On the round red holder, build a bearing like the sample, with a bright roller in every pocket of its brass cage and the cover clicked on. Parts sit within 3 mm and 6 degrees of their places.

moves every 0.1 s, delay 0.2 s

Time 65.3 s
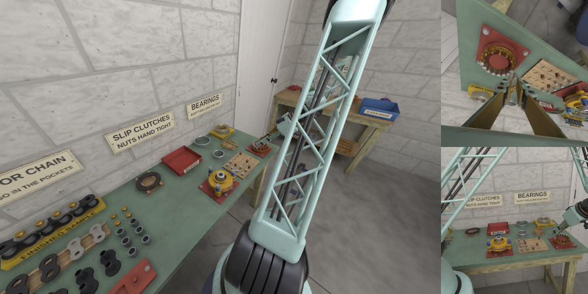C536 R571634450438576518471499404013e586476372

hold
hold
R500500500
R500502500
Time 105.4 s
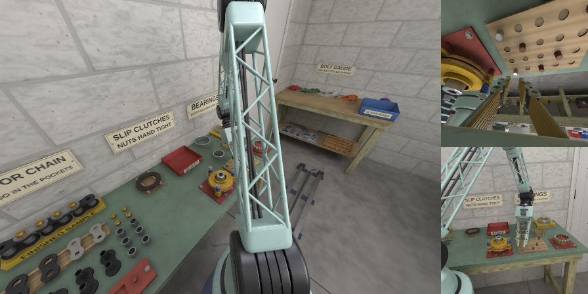C536 R536642399530577443589500546025e517476387

R499511501
R499512500
R500509500
hold
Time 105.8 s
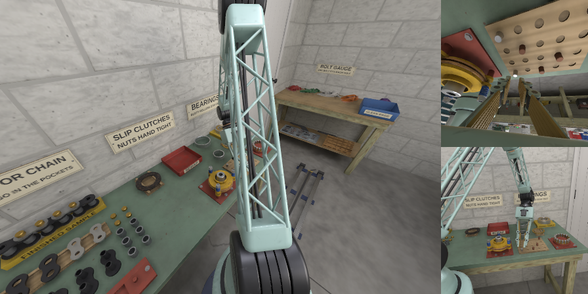C536 R536645399529577443589500546025e517478390

R500502500
hold
R500500500500500500484
hold
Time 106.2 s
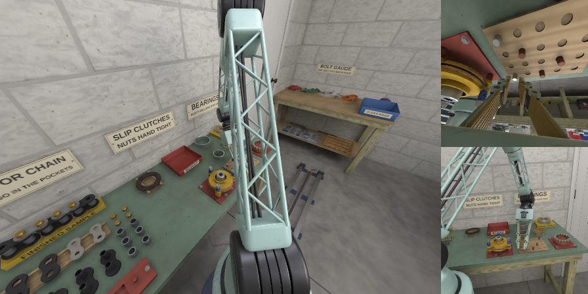C536 R536647399529577443589500546025e517479391

hold
hold
hold
hold
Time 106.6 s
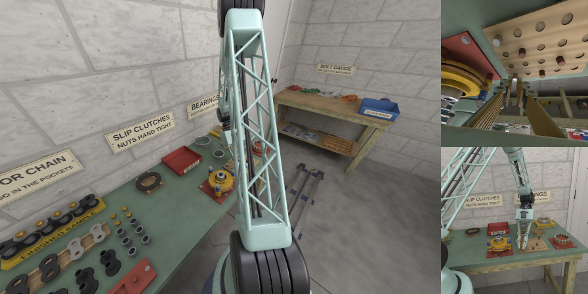C536 R536647399529576443589500546013e517479391

R500496500500500500496
R500488500
R502477503
R507468509
R515470521
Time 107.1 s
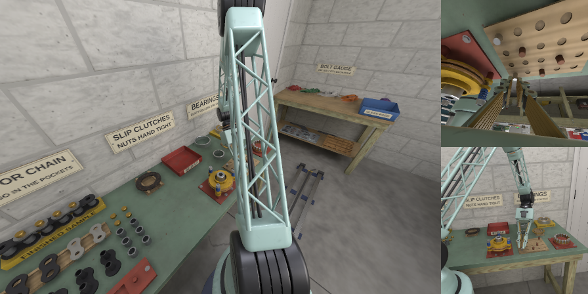C536 R536644399529577443589500546013e518476387

R524481533
R530493543
R532500546499499499500
R532502546
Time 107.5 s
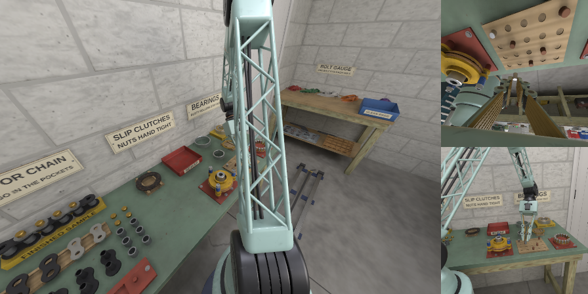C536 R543634409528577443589501545013e524475387

R533502545
R533502545
R533501545
R532502546
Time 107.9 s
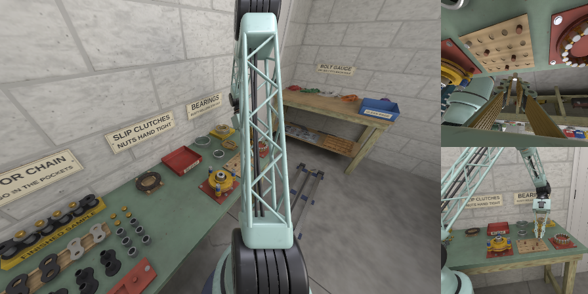C536 R556634428528577442589502545013e532484396

R532502546
R532502546
R533502545
R531502543
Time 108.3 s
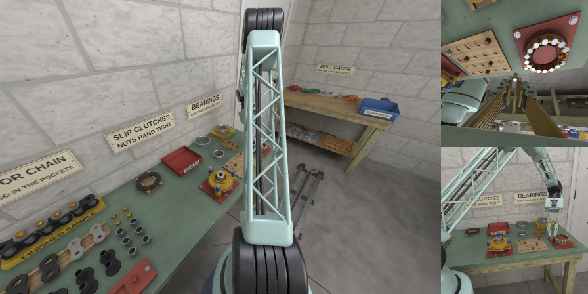C536 R569634447528577442589502545013e540495405

R529502540
R523502532
R516502523
R509502512
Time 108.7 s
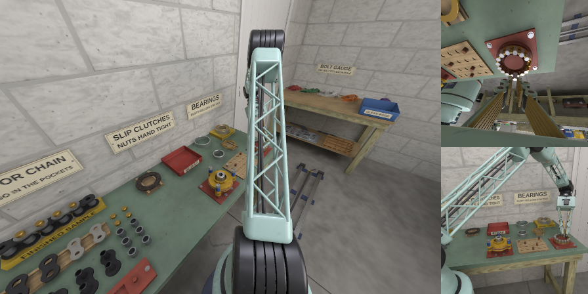C536 R581634464528577442589502545013e546508413

R504501505
R502501501
hold
hold
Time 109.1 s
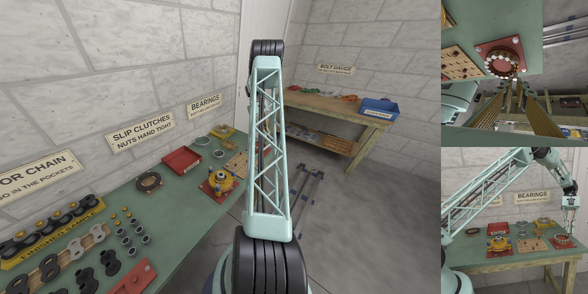C536 R584634468529577443589500546013e547510415

hold
R499503500
R499506500
R500510500
R500512500
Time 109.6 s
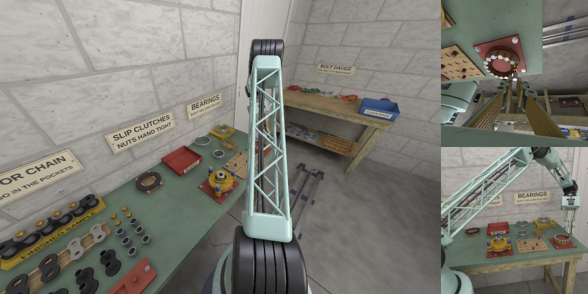C536 R584635468530577443589500546013e547510415

R500513500
R500512500
R500509500
R500506500500500500510
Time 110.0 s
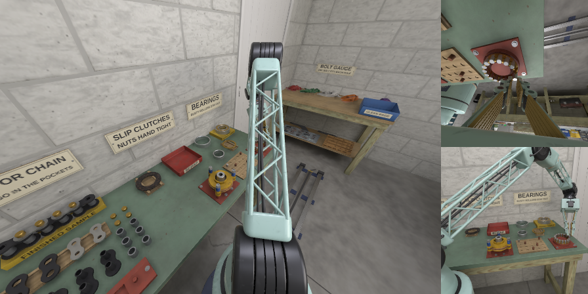C536 R584640468530577443589500546013e547513417

R500503500500500500508
hold
hold
hold
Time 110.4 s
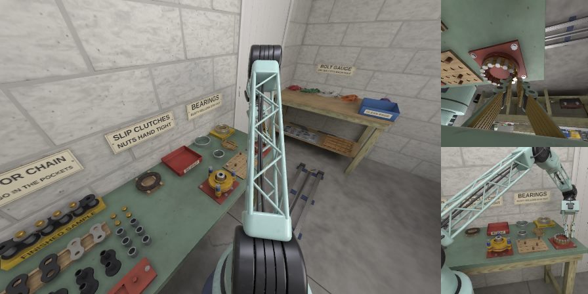C536 R584642468530576443589500546021e547514418

hold
R499492500
R497485498500500500504
R485484489501498500500
R472490480500495500500
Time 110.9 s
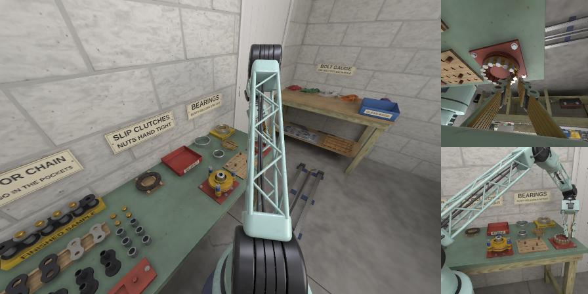C536 R584639468530576443589500546021e546512417

R461495472500493500500
R456498470500493500500
R455499467500494500500
R454500467499494500500
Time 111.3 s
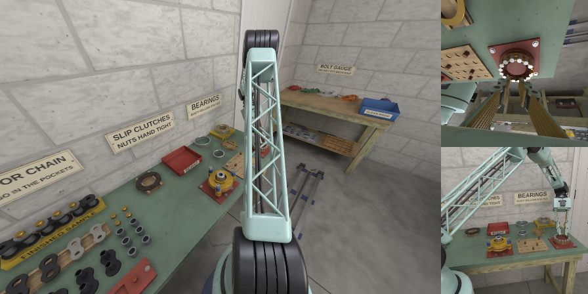C536 R570637458535577446584499554025e536500409

R455501467499494501500
R454500468499493501500
R454500468499494502500
R454501468499494502500
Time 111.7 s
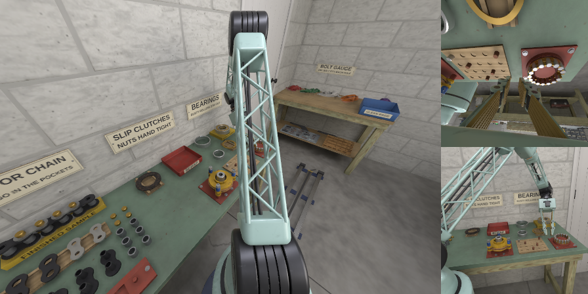C536 R552637444541576450578499562025e522490401

R455501467499494501500
R453500467499494501500
R454500468499494501500
R455501468499494502500
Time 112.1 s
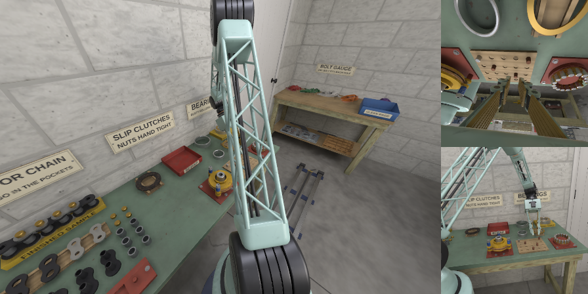C536 R533637431546576455571498570025e508483393

R459505471499495502500
R465508475499496502500
R478512485
R489513492499500501500
